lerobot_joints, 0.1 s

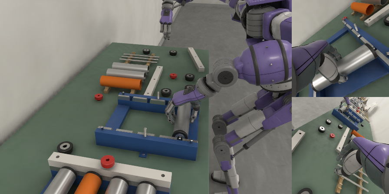R joints 135 61 -106 106 -55 61 124, 462 -175 942, 0 -1 -100, 0 100 -1, 18, tips 15 30 125, 24 64 126, 6 63 125, -10 40 66. L joints 109 121 -99 121 89 -33 -3, 317 479 861, 0 -3 -100, -100 3 0, 42, tips 15 -17 125, 21 -74 125, 4 -74 125, -12 -74 121. Torso joints 367. Base. Camera 299 1169 1345, 18 -84 -51, -98 -21 1
{"right_j1.pos": 134.9, "right_j2.pos": 61.3, "right_j3.pos": -106.1, "right_j4.pos": 105.8, "right_j5.pos": -55.2, "right_j6.pos": 61.3, "right_j7.pos": 124.5, "right_grip.pos": 19, "right_thumb_x.pos": 15.2, "right_thumb_y.pos": 30.2, "right_thumb_z.pos": 124.5, "right_index_x.pos": 23.8, "right_index_y.pos": 63.8, "right_index_z.pos": 125.9, "right_middle_x.pos": 6.0, "right_middle_y.pos": 63.2, "right_middle_z.pos": 125.4, "right_ring_x.pos": -9.8, "right_ring_y.pos": 40.2, "right_ring_z.pos": 65.9, "left_j1.pos": 108.7, "left_j2.pos": 121.4, "left_j3.pos": -98.7, "left_j4.pos": 121.3, "left_j5.pos": 89.0, "left_j6.pos": -33.2, "left_j7.pos": -3.2, "left_grip.pos": 43, "left_thumb_x.pos": 14.7, "left_thumb_y.pos": -17.4, "left_thumb_z.pos": 124.6, "left_index_x.pos": 20.9, "left_index_y.pos": -74.0, "left_index_z.pos": 125.4, "left_middle_x.pos": 3.8, "left_middle_y.pos": -74.1, "left_middle_z.pos": 125.0, "left_ring_x.pos": -12.5, "left_ring_y.pos": -74.0, "left_ring_z.pos": 121.4, "t1.pos": 366.6, "forward.pos": 0.0, "left.pos": 0.0, "turn_left.pos": 0.0}

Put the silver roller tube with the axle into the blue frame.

{"right_j1.pos": 134.9, "right_j2.pos": 61.4, "right_j3.pos": -106.1, "right_j4.pos": 105.8, "right_j5.pos": -55.2, "right_j6.pos": 61.3, "right_j7.pos": 124.4, "right_grip.pos": 19, "right_thumb_x.pos": 15.2, "right_thumb_y.pos": 30.3, "right_thumb_z.pos": 124.5, "right_index_x.pos": 23.7, "right_index_y.pos": 63.8, "right_index_z.pos": 126.0, "right_middle_x.pos": 6.0, "right_middle_y.pos": 63.9, "right_middle_z.pos": 126.1, "right_ring_x.pos": -9.8, "right_ring_y.pos": 40.2, "right_ring_z.pos": 66.0, "left_j1.pos": 108.7, "left_j2.pos": 121.5, "left_j3.pos": -98.5, "left_j4.pos": 121.5, "left_j5.pos": 89.1, "left_j6.pos": -33.4, "left_j7.pos": -3.1, "left_grip.pos": 28, "left_thumb_x.pos": 14.8, "left_thumb_y.pos": -41.4, "left_thumb_z.pos": 119.4, "left_index_x.pos": 20.7, "left_index_y.pos": -61.7, "left_index_z.pos": 122.5, "left_middle_x.pos": 3.9, "left_middle_y.pos": -67.0, "left_middle_z.pos": 123.0, "left_ring_x.pos": -12.3, "left_ring_y.pos": -70.6, "left_ring_z.pos": 120.6, "t1.pos": 366.6, "forward.pos": 0.0, "left.pos": 0.2, "turn_left.pos": 0.0}
